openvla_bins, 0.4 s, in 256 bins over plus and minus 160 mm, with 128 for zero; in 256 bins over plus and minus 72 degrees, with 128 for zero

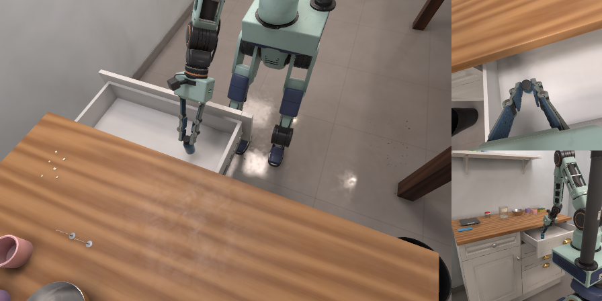R -116 -46 776, -19 87 46, -92 -32 23, 24. Camera 1514, -4 -50 -87

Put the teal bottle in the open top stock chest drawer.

128 135 140 128 128 129 0
